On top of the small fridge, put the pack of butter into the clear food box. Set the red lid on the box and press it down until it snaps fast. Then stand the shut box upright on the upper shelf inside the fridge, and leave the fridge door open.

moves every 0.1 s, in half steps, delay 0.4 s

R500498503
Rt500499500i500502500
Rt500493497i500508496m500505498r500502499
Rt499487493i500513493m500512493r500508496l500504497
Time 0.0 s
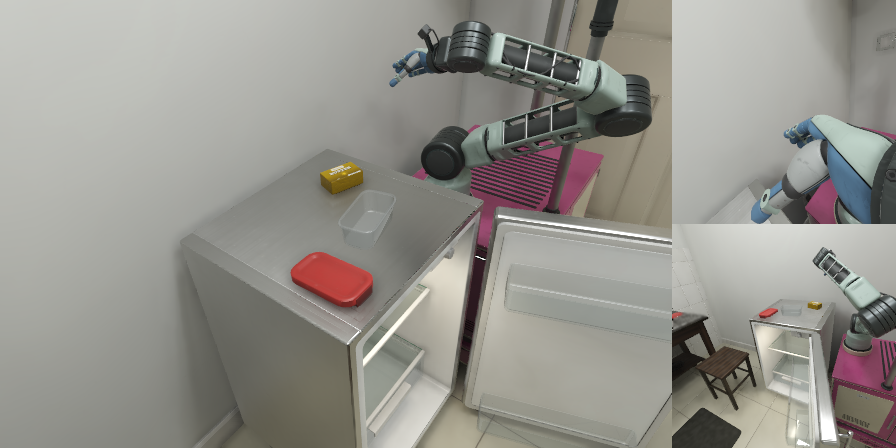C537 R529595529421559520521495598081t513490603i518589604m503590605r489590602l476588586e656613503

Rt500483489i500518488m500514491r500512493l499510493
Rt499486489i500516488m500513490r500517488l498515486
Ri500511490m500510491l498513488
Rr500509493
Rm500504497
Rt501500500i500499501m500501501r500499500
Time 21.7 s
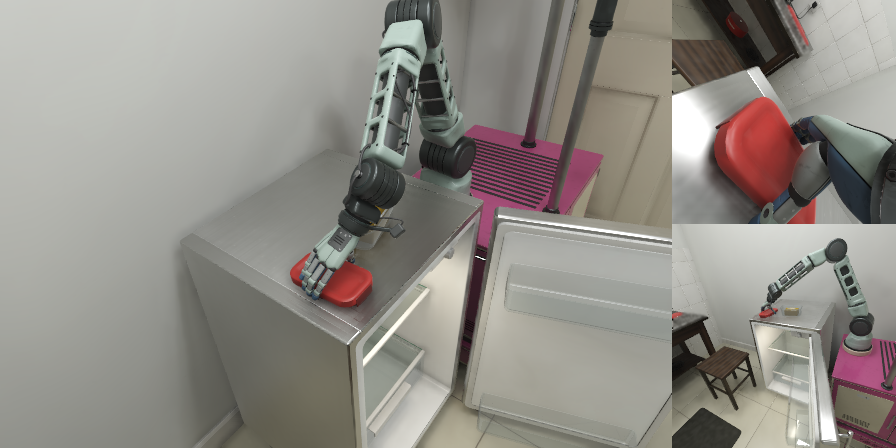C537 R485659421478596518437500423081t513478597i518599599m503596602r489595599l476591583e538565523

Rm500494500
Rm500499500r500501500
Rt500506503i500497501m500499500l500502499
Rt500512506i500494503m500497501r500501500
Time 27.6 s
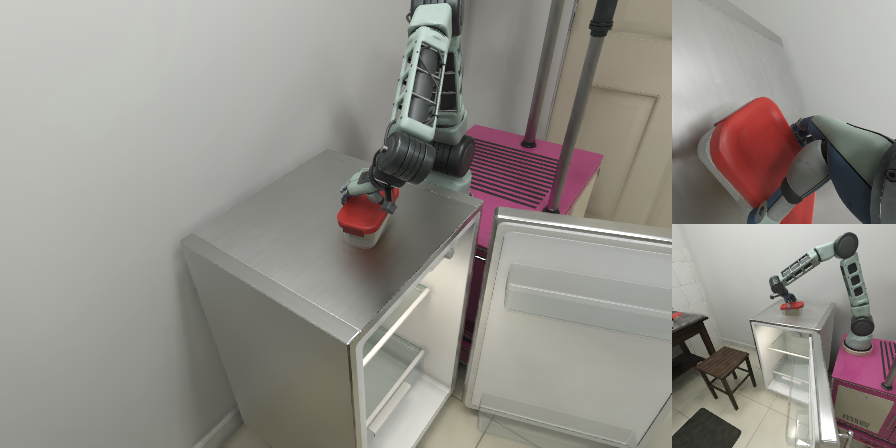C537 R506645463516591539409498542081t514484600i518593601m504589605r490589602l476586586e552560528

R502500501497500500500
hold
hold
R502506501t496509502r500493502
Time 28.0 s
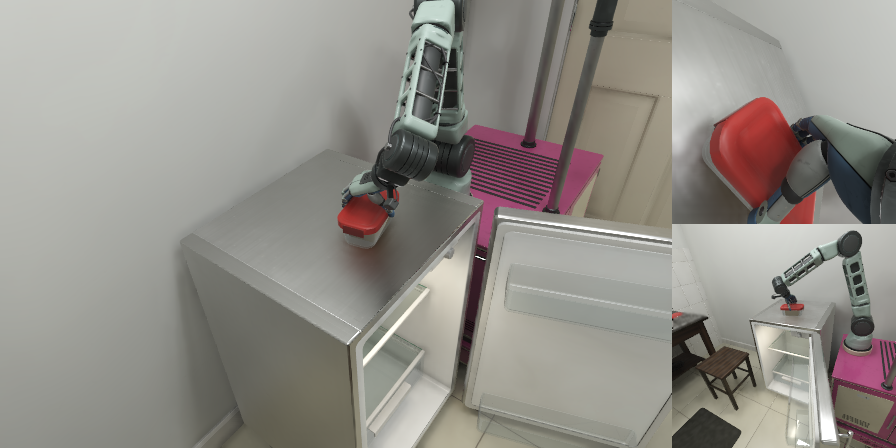C537 R506647464512594531410498543081t514484600i518593601m504589605r490589602l476586586e554558531

R502512501t495510503i500496502m501486502
R503518502r500492502
R502524504t497510503i501495502
R502530504t502518505i500494502m501491501r501498500
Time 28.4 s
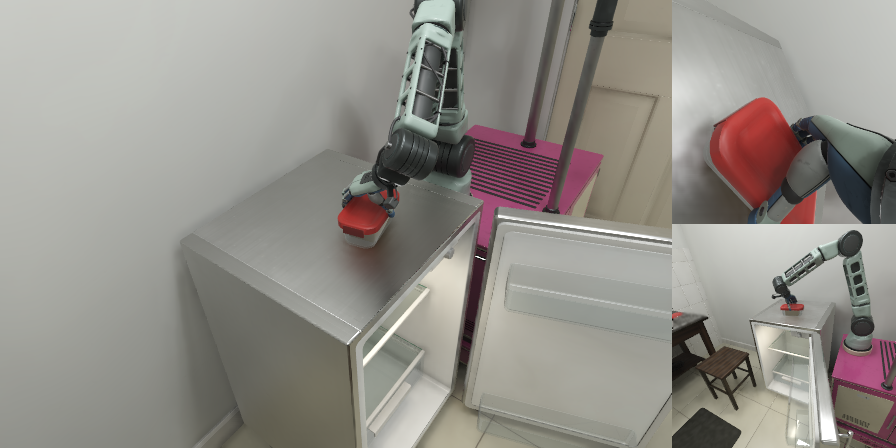C537 R506647464512595530410498543081t514484600i518593601m503589605r490589602l476586586e554558531

R502532504
R502532504
hold
Rr501497501
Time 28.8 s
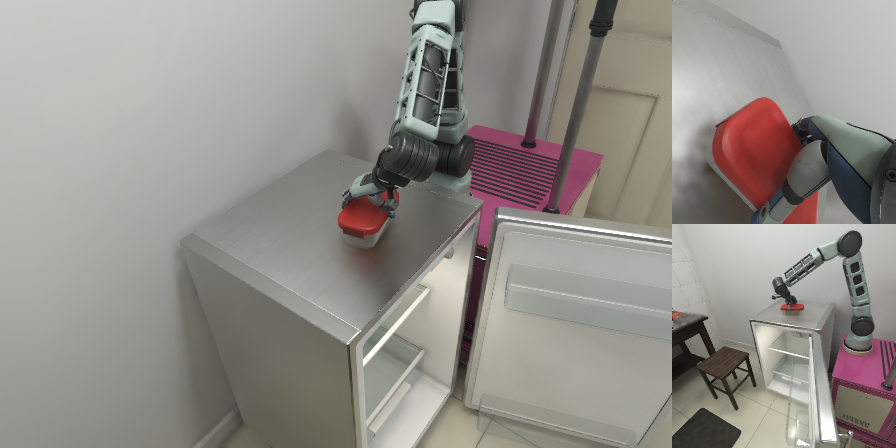C537 R506648463512595530410498543081t511483600i517594601m503590605r489589603l476586586e554559530

hold
R500528507
R500518507t504515504i501492503
R501506506t504514504i501493503
R507502498503490502500t503513503m501490501r501497501
R514500488503482502500t502512503
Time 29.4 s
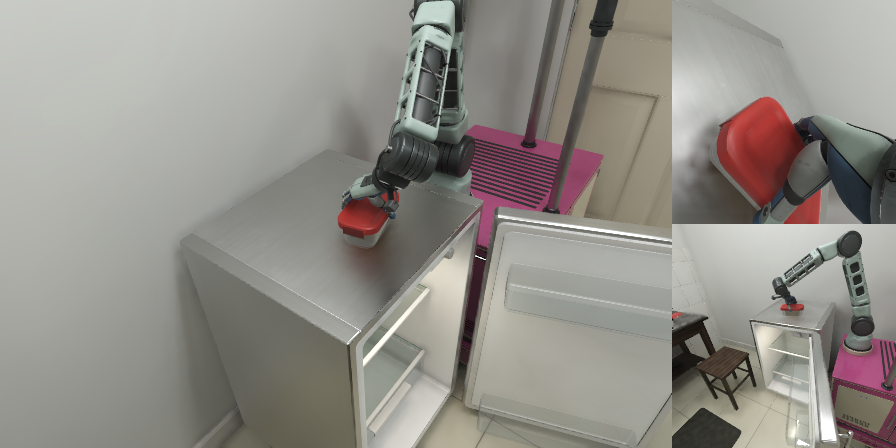C537 R506649463512595529410499543081t509485600i516596599m502592604r489592601l476586586e553559530

R521500478502474501500t501510503
R526500472502470501500t499509502i501492503m501488502r500495501
R527500470502468501500e502500501
R527502468500468503500
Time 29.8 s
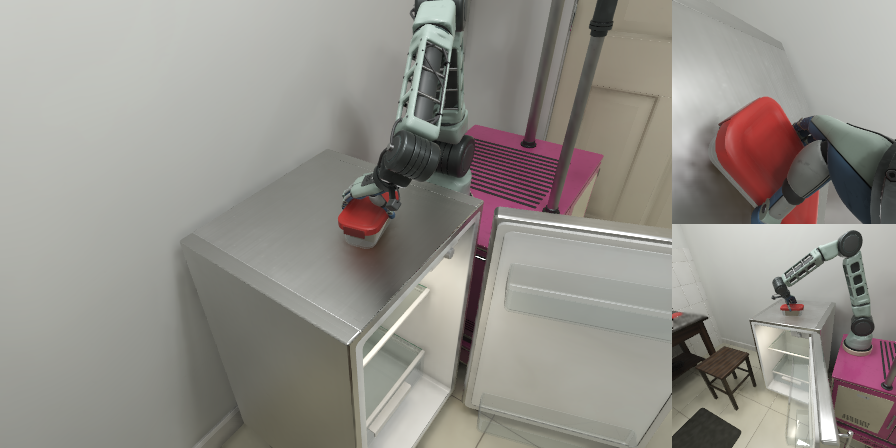C537 R507648462511595530408498539081t512487601i516597599m503593604r489593601l476586586e554558531

R526502469500468503500t498509502i501493503r500497501
R527500468500466500500
R528500469500466500500
R527500470500468503500
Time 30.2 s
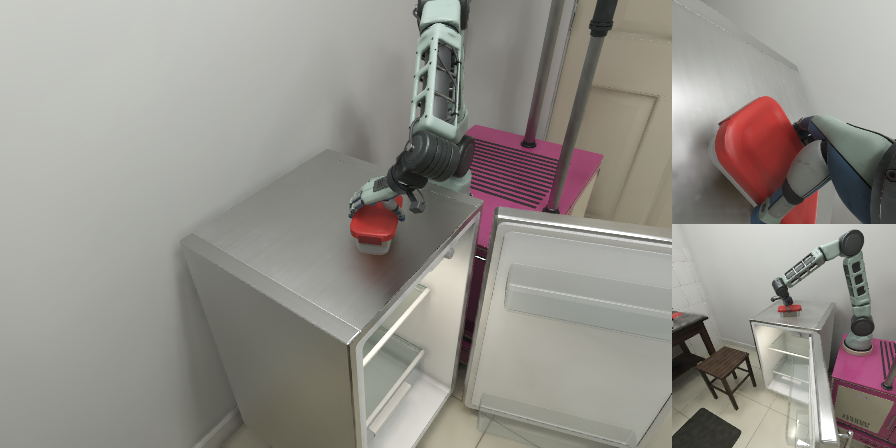C537 R511648456504595532402498518081t512487601i517596599m503593605r489592601l476586586e555558531

R527500470500468503500
R526500469500468500500
R526500469500468500500
R526500469499468502500
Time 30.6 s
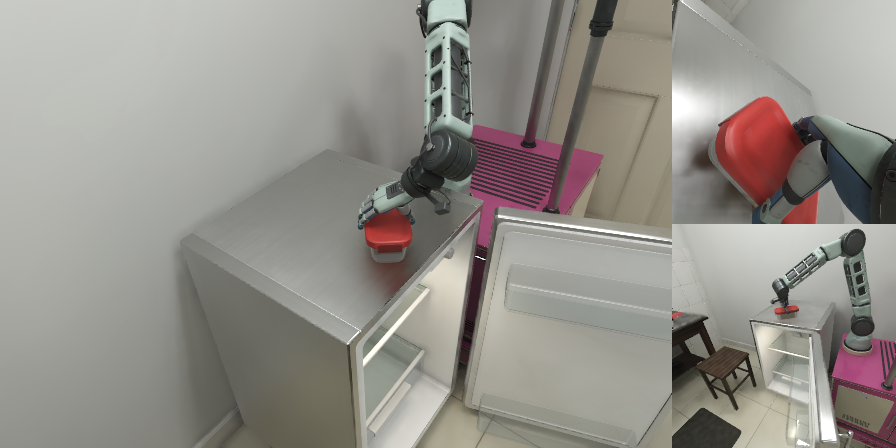C537 R516648449497595532400498494081t511487601i517597599m503593605r489593601l476586586e557558532

R528500469499468502500
R528500469500468503500
R524500471500470503500t501508502i500493503r501495501
R523500472499472502500
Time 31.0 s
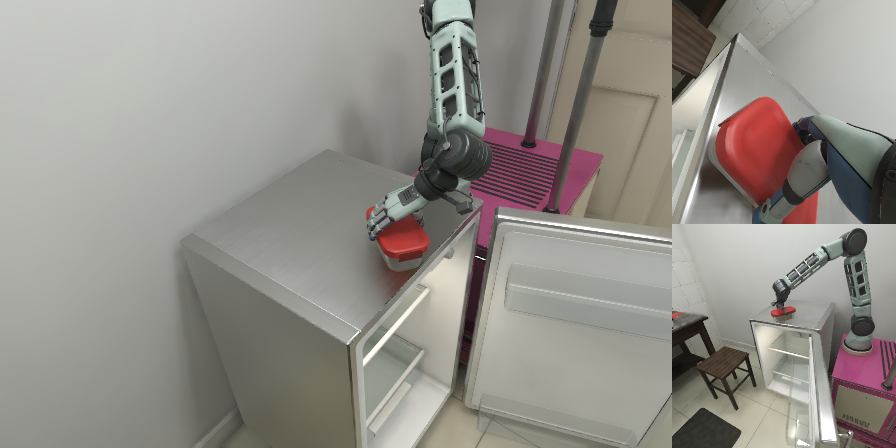C537 R521648443489595530404499471081t510487601i517597599m503593605r489593601l476586586e558557532

R518500479499478502500
R512500487499484502500
R506500495
hold
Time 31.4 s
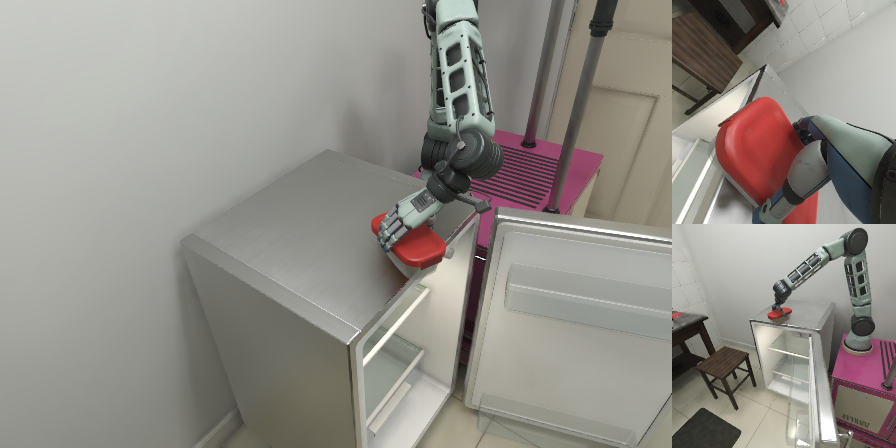C537 R526648436482595527413498450081t510487601i517597599m503593605r490593601l476586586e559557532

hold
hold
Rt499505502i500496502m500494501r500498501
R502498501t500499500i500500501m500500501r500499500
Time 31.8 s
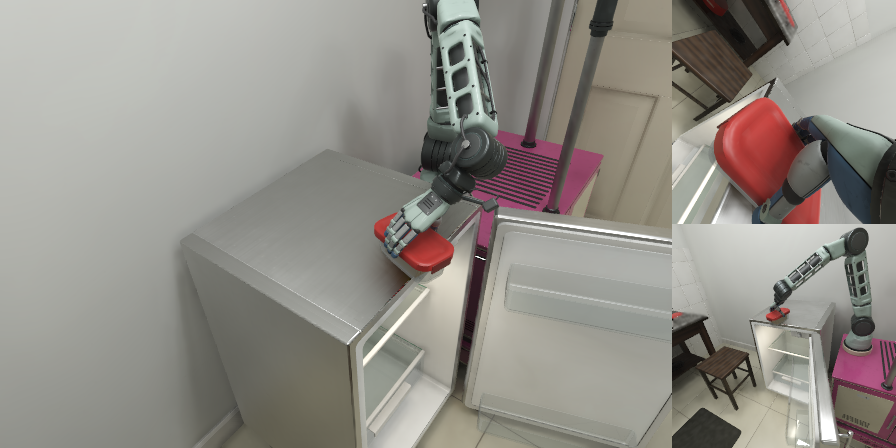C537 R528648433480595525419498442081t511487601i517596599m503593605r490593601l476586586e560557532

Rt500499499i500501499m500502499r500501499l500502499
R502494501t501499499i500502498m500503498r500503498l500503498
R502484501t500498498i500503497m500503497r500504497l500504497
R503468500502498501500t501494497i500506496m500508494r500507495l500508494
R508446493506496499500t505494497i500504498l500508494
R510432487510494497500t503499500i500498502m501495502r500497503l500499501
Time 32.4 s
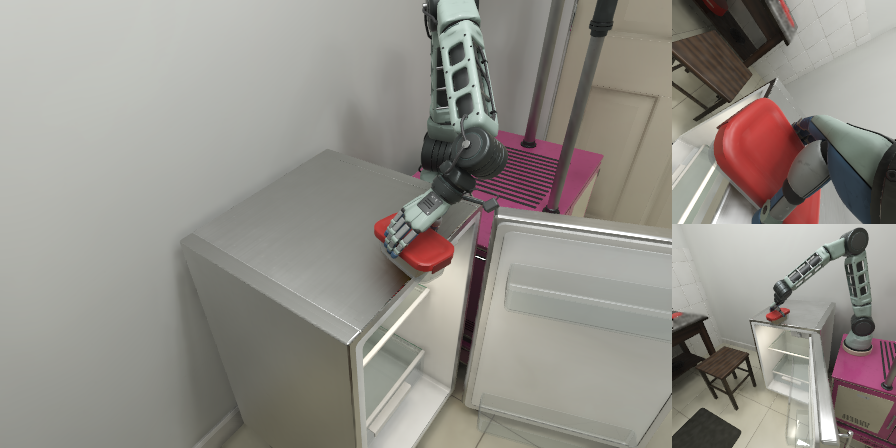C537 R528648433480595525419498442081t510484600i517598599m503594605r490594600l476587586e560557532

R516450479518488493500t501507504i500489508m501494504r500497503
R519478474527484490500m500494503r500496503
R519494472531482488500m500496502r500496502
R519498472531482488500t500506502i500496501m500497501r500496502
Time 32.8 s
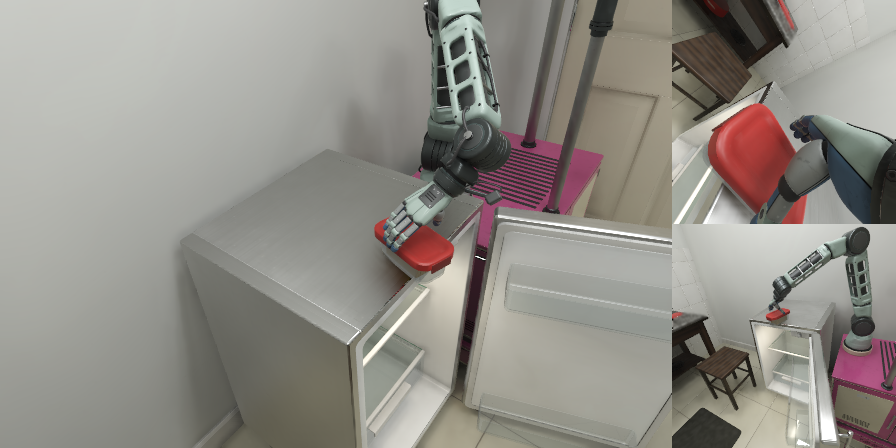C537 R528642432479594526419499441081t512479598i517603595m503601599r490600595l476595580e561557534

R520498473530482490500t500501500i501500500
R522496471531480488500i501500500
R522496471533480490500
R520498473533482490500e472534437
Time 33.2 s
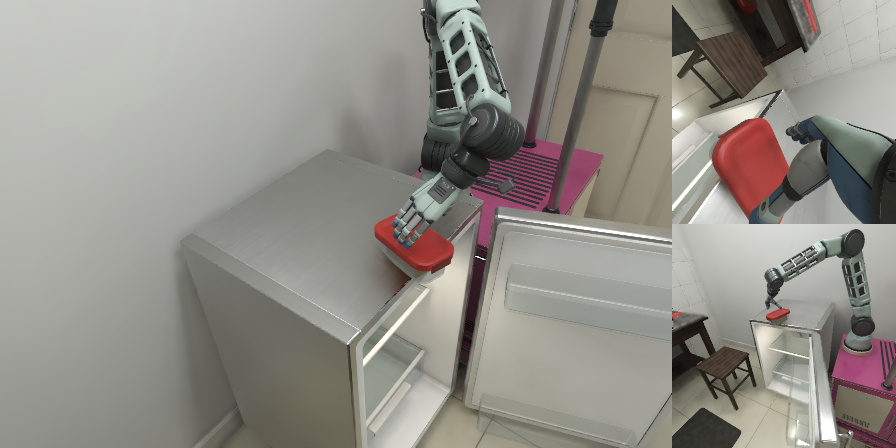C537 R532635427482589541427516434081t513485601i517593603m503594603r490596599l476591583e557559527

R520498473531482488500
R520498473530482490500
R523498472530482490500
R520498473531482488500
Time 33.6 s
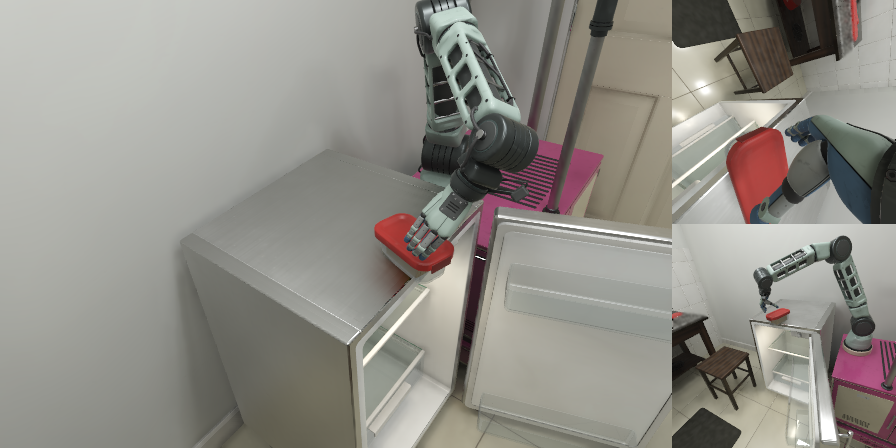C537 R536634421482579559439538431081t513487602i518592603m503592604r490593600l476591583e552564515

R519498474531480488500
R521500476531480488500
R518506479530482490500
R512514484532482491500
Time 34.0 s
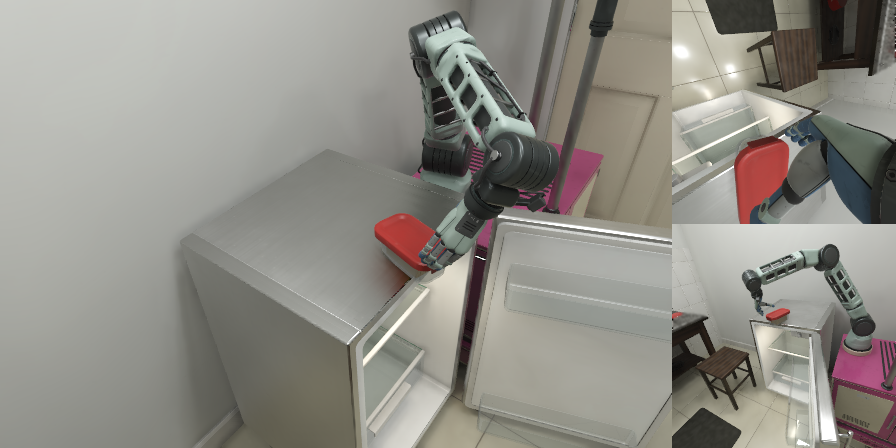C537 R541634415479565573452559435081t513487601i518592603m503592604r490593600l476591583e548573501

R509522492533482490500
R506530495531482488500e513536460
R505534496531480488500e529528464
R506534499530480490500e535526466
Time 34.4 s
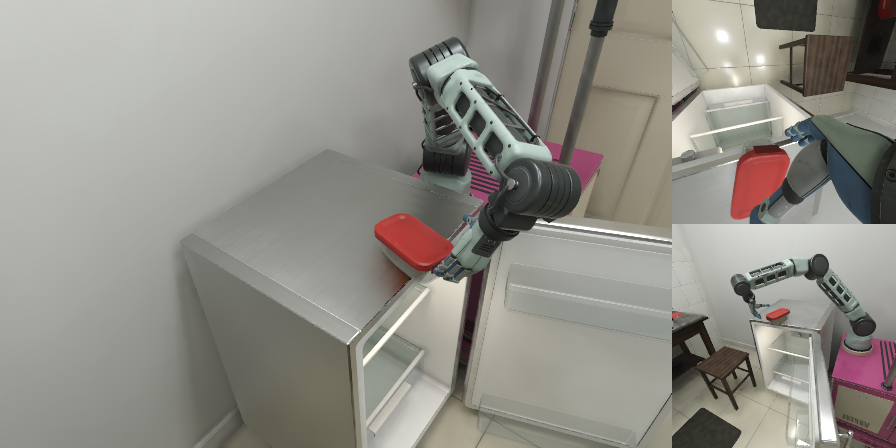C537 R545634410472548583467577445081t513487601i518592603m503592604r490593600l476591583e548583488

R504536501530482490500e534526468
R503536500531482488500e534528468
R504536498531480488500e537530468
R504534501530480490500e543526472
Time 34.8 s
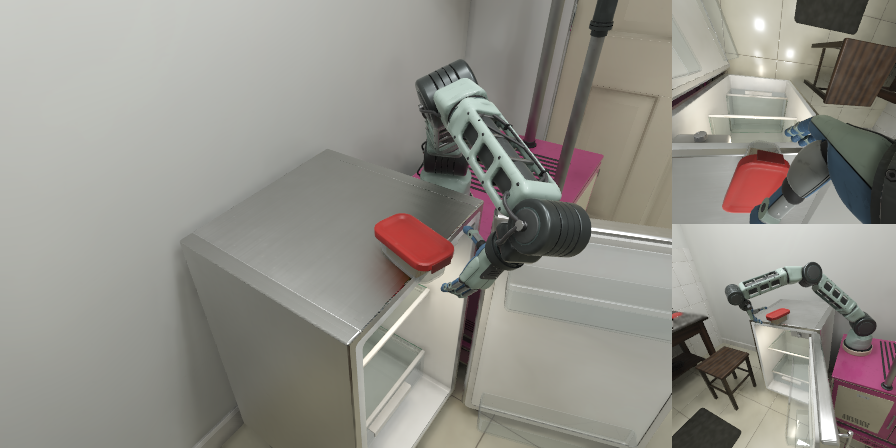C537 R546640408463530588481590462081t513487601i518592603m503592604r490593600l476591583e551590479

R497532510529484492500e536518482
R493528520524486491500e519508492
R486518525514490495500
R486506525506496499500
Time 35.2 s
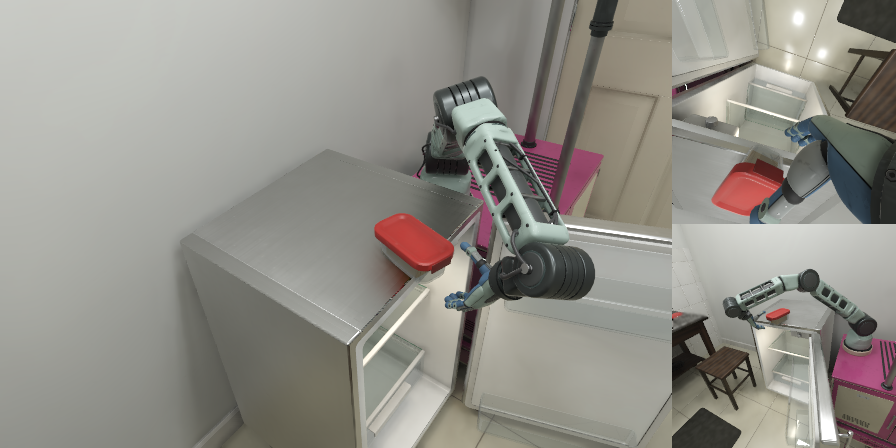C537 R546647407453512587493598482081t513487601i518592603m503592604r490593600l476591583e559596472

R490500517
hold
hold
hold
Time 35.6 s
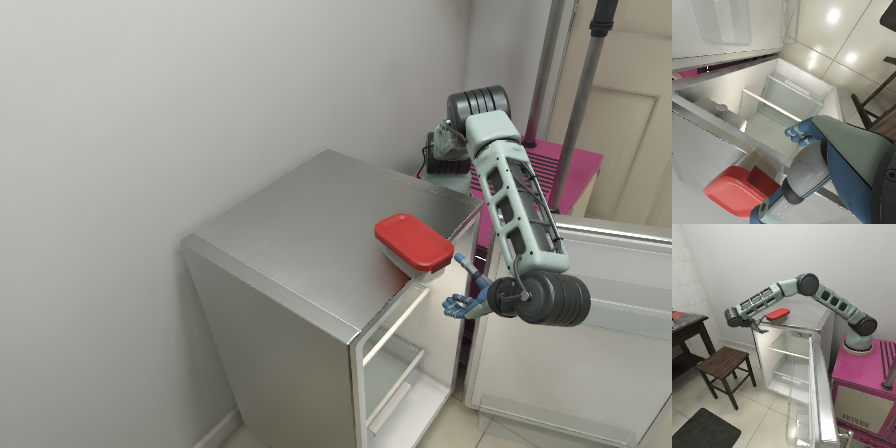C537 R545653410444500583500600499081t513487601i518592603m503592604r490593600l476591583e563598470

hold
hold
hold
R499496504
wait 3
R494494508
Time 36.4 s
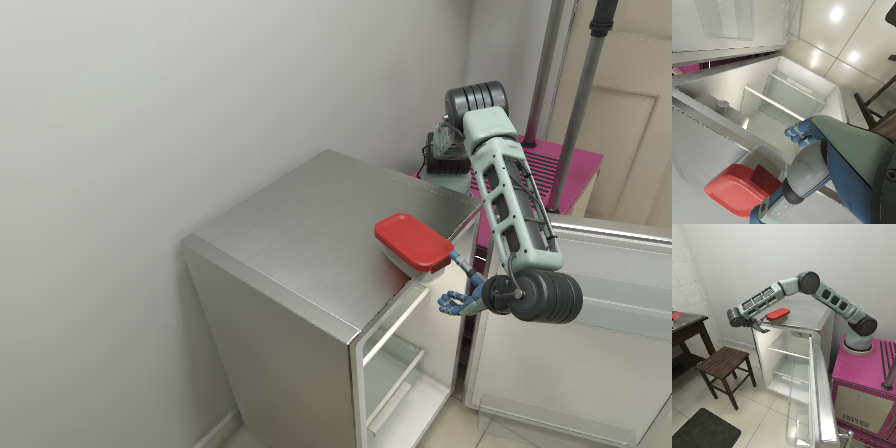C537 R543653412444500583500600500081t513487601i518592603m503592604r490593600l476591583e563597471

R485490516500502500500
R477492530
R473496540
R476496535
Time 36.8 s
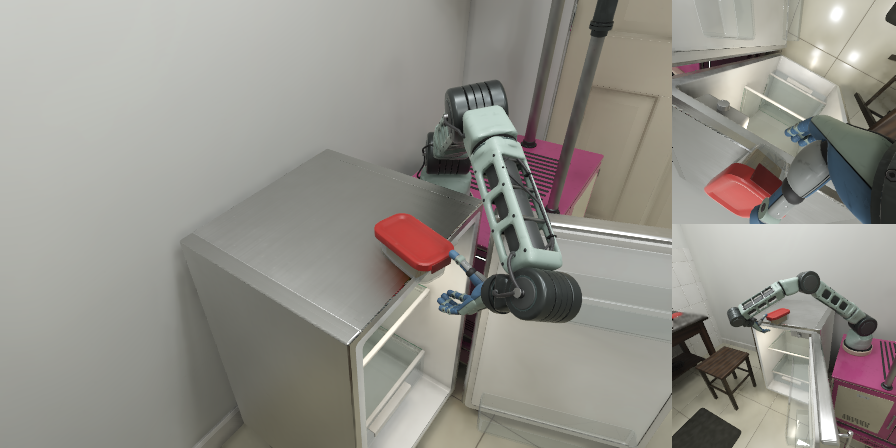C537 R543653413444500583500600500081t513487601i518592603m503592604r490593600l476591583e563596471

R485498524t500502502i500495502m500496502r500496502l500497503
R492496514t500504502i500494502l500496503
Rt500504502m500496501r500495501
Rt500504501i500502499m500495500r500495500l501497502
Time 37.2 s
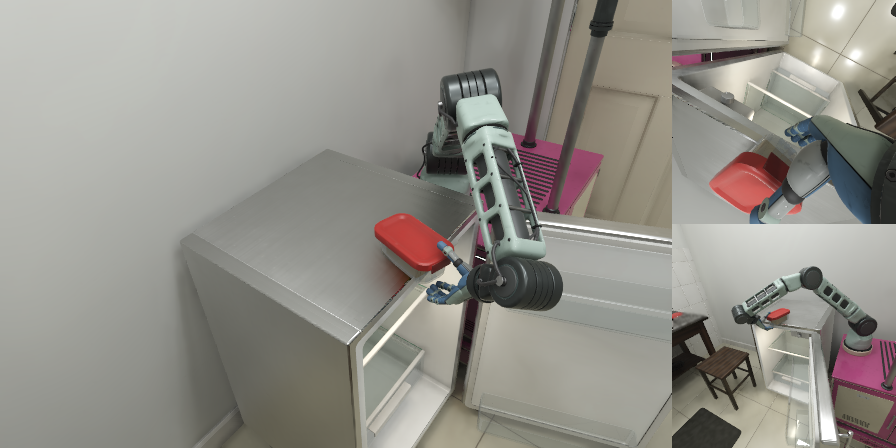C537 R538652419445500583500600500081t513487601i518592603m503592604r490593600l476591583e560592476

Rt500503501m500495500r500495500
Rt500503501m500495500r500495500
R502496501t500508500i500502499m500495500r500495500l500497502
Rt500507500m500495500r500495500l500496502
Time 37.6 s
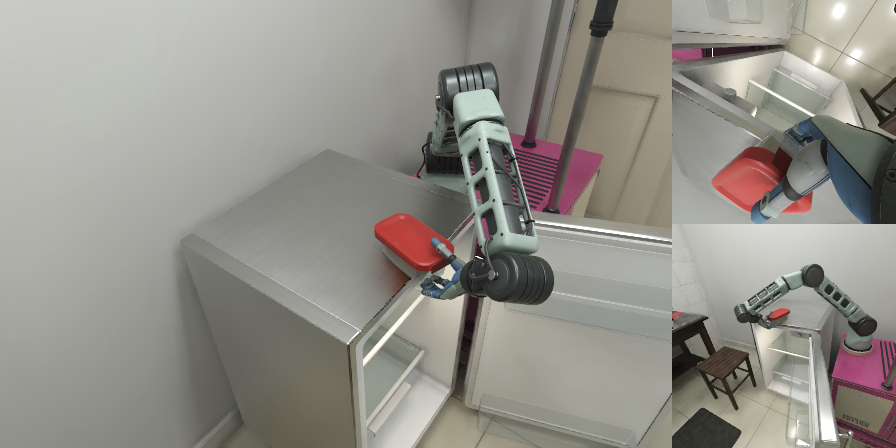C537 R536652421445500583500600500081t513490603i518587605m503588605r490588602l476587586e559589478

Rt500505500m500500501r499500500
Rt500505500m500501500r500501500l500497501
R499496502t500506500r500501500l500498501
Rm500501500l500498501
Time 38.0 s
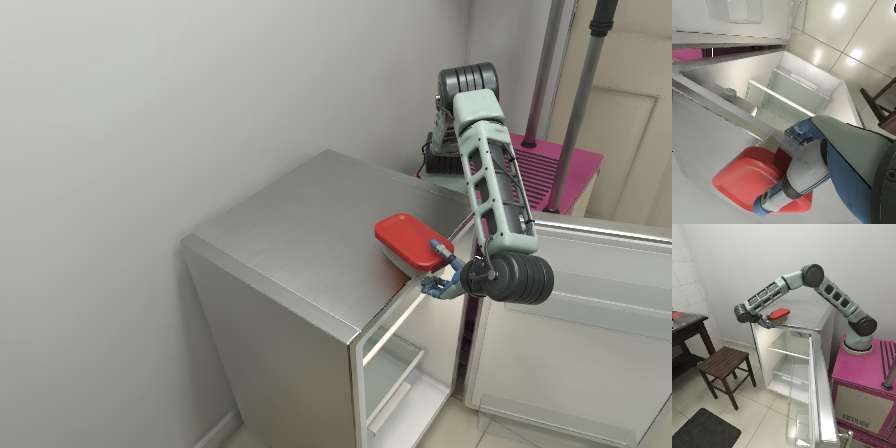C537 R536652421445500583500600500077t513497605i518591603m504583605r490582602l477584588e559589478

Rt500505500l500491502
Rt500505500l500497501
Rt500506500l500497501
Rt500506500l500494500
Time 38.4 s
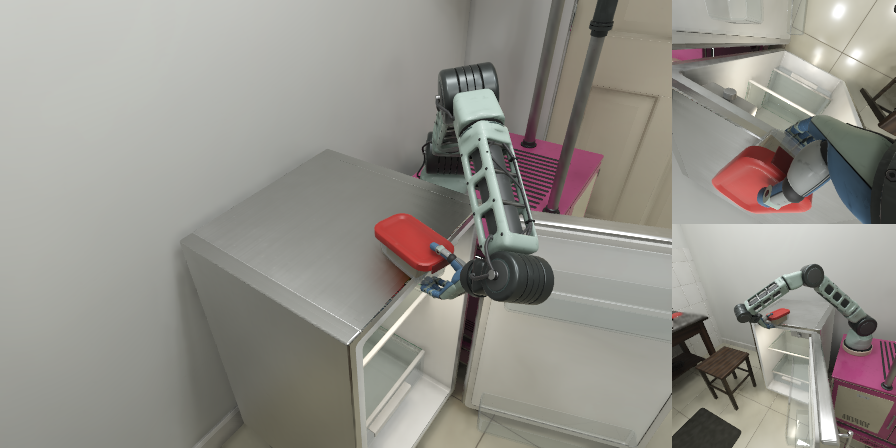C537 R536652421445500583500600500071t513504604i518591603m504584605r490584602l477581590e559589478

Rt500506500l500493501
Rt500504500i499499500m500499500l500510496
Rt500511499i499495502m500497500r500498501
Rt501519497i499491503m500495501r500497501l500511497
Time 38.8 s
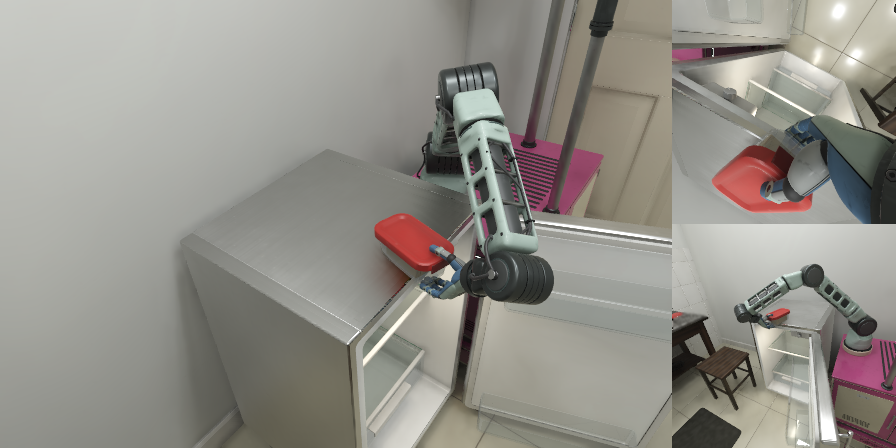C537 R536652421445500583500600500066t513509604i518591603m503585605r490584602l477575591e559589478

Rt501524495i500490502m500493500r500496501
Ri500492502
Rt502525495i500491503m500491500l500497501
Rt502525494
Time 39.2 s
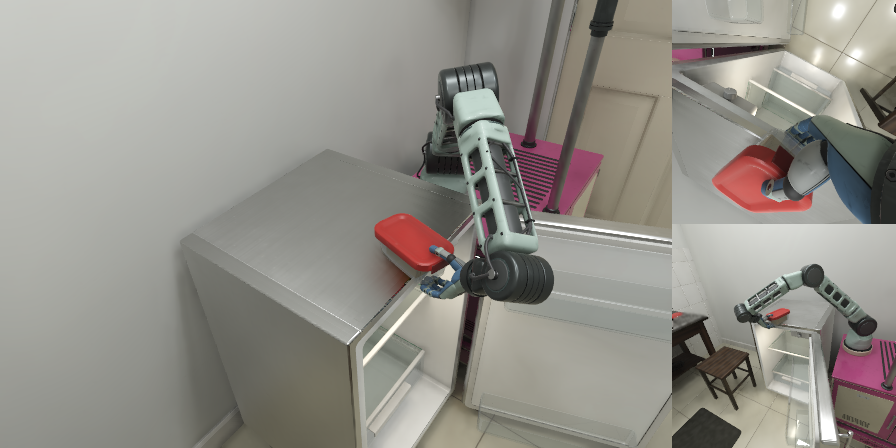C537 R536652421445500583500600500063t513511605i517589604m503585605r490584602l477581589e559589478

Ri500489503
hold
hold
hold
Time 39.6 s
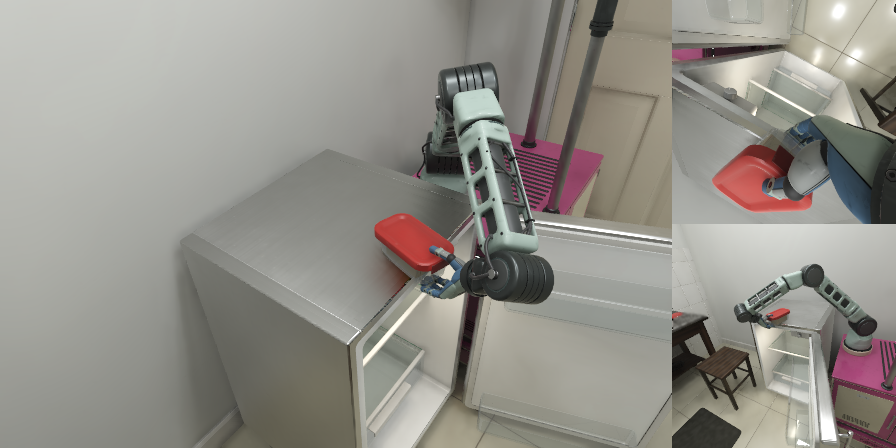C537 R536652421445500583500600500061t513512605i517589604m503584605r490584602l476582589e559589478

Ri500489503
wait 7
Ri499488503
hold
hold
hold
Ri500490503
hold
Ri500489503
Ri500487504
R500498503
Rr500497500
Ri499488503
hold
Rm500493500r500497500
hold
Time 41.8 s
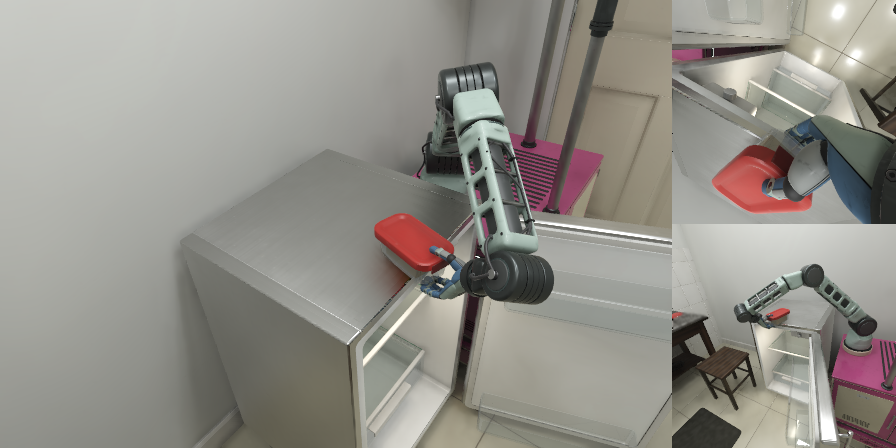C537 R536652421445500583500600500062t513512604i518590604m503583606r490584602l476581589e559589478

hold
Rr500496501
hold
hold
Rr500497500
hold
hold
hold
hold
hold
hold
hold
hold
hold
hold
hold
Rt501526495
hold
hold
hold
Rt502526494
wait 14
Rr500496501
hold
hold
Ri500489503r500497500
hold
hold
hold
hold
hold
hold
hold
hold
hold
hold
Rr500496501
hold
hold
Rr500497500
Ri499488504
hold
Ri499489503
Rt502525495m501492500r500496501
hold
hold
Rm500492500
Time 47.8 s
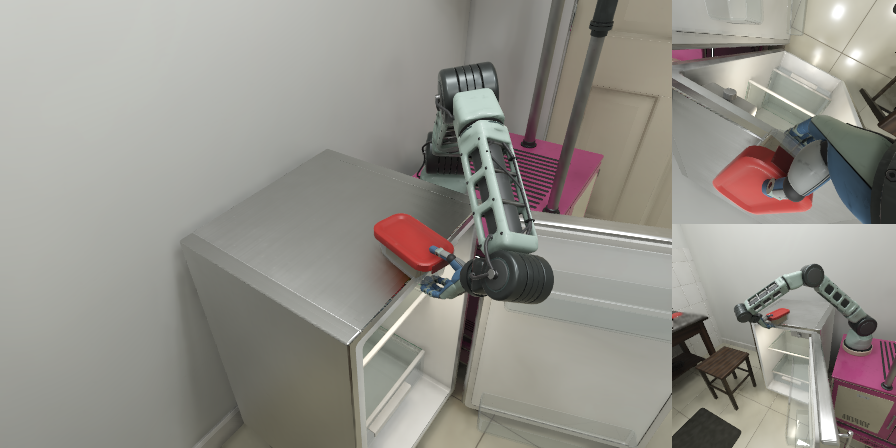C537 R536652421445500583500600500062t513512604i517589604m503583605r490584602l476581589e559589478

Ri499490503r501497500
hold
hold
Rr500496501
hold
hold
Ri500489503r500497500
hold
hold
Ri499491503r500496501
hold
hold
Rr500497500
hold
hold
Rr500496501
hold
hold
Rr500497500
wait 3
R504486501r500496501
R512476497
R538478486i500489503
R566488472500498500500r501497500
R588494463500496500500
R592500461502496501500e577532467
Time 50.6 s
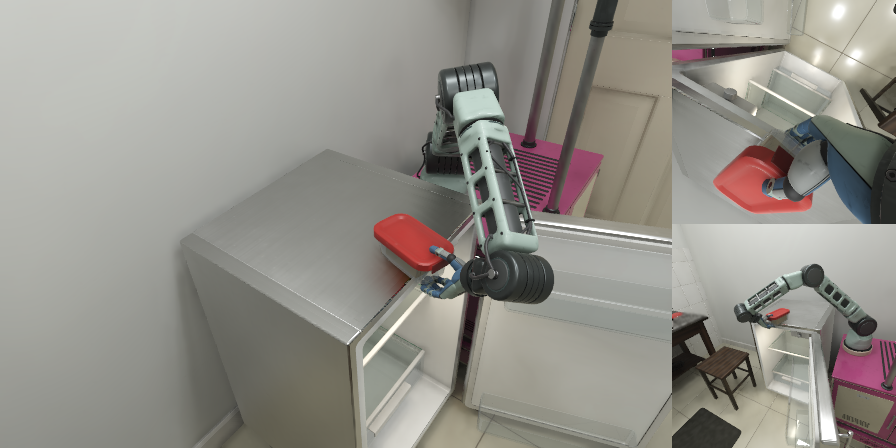C537 R537651421445500583500600500062t513512605i517590604m503584605r489584602l476581589e559589478

R592502461502496501500r500496501e616536469
R590506463502494501500e635544473
R574530471500492503500e607548477
R552564481500490503500r500497500e560544477
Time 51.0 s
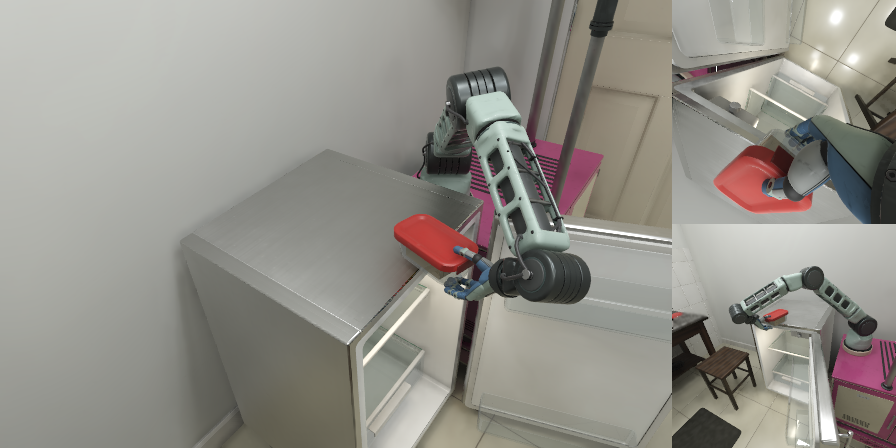C537 R549649415444501583501600499063t513512605i517591603m503584605r490584602l476581589e565592475

R520588493502490501500i499489503e523536480
R507598500500490500500t501525495e513532482
R498604503500490500500r500496501e510532483
R496604505500490500500
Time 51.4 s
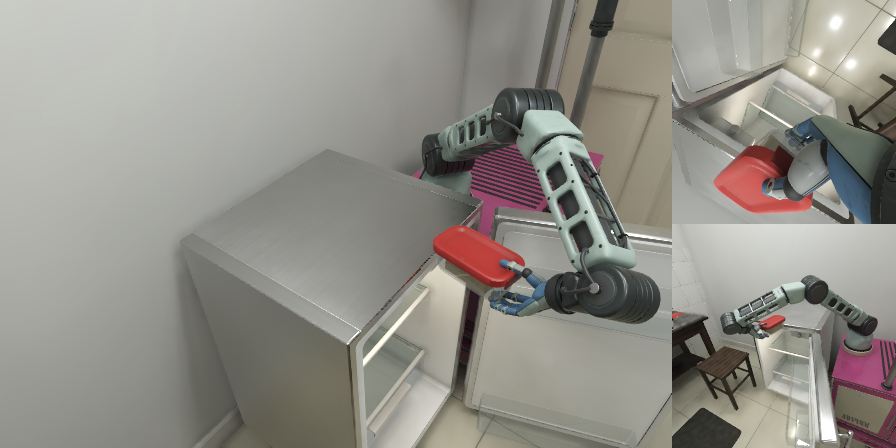C537 R568652407440501580500600499063t513512605i517591603m503584605r490584602l476581589e590601469

R496602505500490500500i500489503
R495600506500490500500i500488504r501497500
R490600510502490501500i500489503
R484600515500490503500i500489503
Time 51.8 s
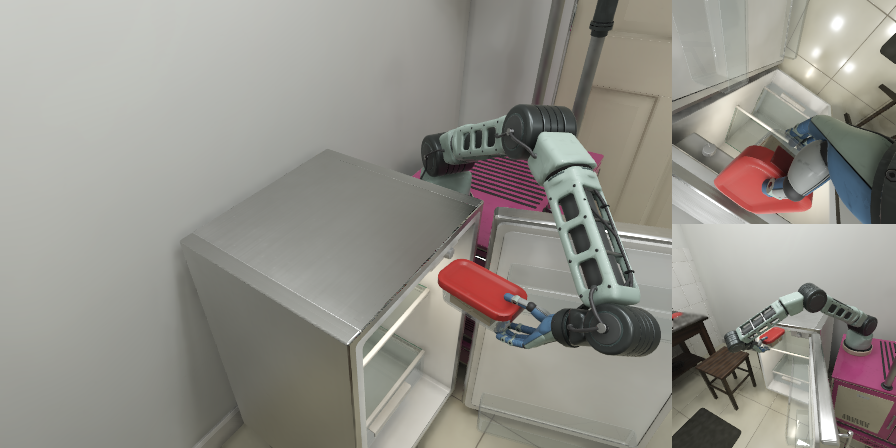C537 R571674406434501575500600500063t513512605i517591603m503584605r489584602l476581589e594608465

R473594522499490502500t501523495m501490500r500495501
R463588532500492500500i500489503r500494501
R450576543500494500500
R439564552500494500500
